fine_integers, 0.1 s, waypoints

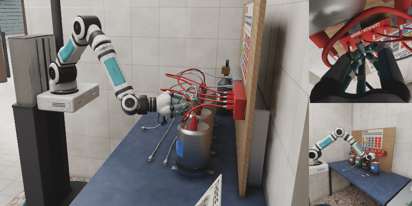R 767 -249 285, 97 24 2, -9 26 96, 10, tips 0 -8 149, 26 -5 145, 16 14 148, 0 10 151, 1 1 147. Base. Camera 868 -1380 635, -21 93 -29, 97 23 0
76716,-24930,28506,8430,14559,11996,1032,0,-829,14941,2577,-509,14524,1648,1408,14849,-35,952,15076,92,106,14679,0,0,0

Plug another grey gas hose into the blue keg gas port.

77021,-24785,28670,8633,14405,12128,3498,0,2220,12736,-594,146,12628,-1002,-1403,12139,2120,-2863,11815,3370,1119,11924,-5,-37,-4
